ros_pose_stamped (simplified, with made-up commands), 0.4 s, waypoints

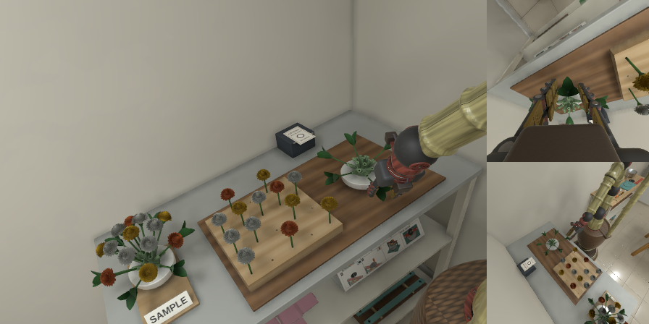R 399 64 124, 49 -11 -87, 22 98 0, 45. Base. Camera -161 455 761, 81 -5 -59, -21 -96 -20
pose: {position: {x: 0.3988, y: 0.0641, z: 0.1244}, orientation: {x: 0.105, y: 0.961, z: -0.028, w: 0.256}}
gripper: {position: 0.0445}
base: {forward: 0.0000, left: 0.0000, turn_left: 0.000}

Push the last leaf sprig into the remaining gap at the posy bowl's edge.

pose: {position: {x: 0.4111, y: 0.0614, z: 0.1220}, orientation: {x: 0.105, y: 0.960, z: -0.028, w: 0.257}}
gripper: {position: 0.0297}
base: {forward: 0.0002, left: -0.0001, turn_left: 0.000}
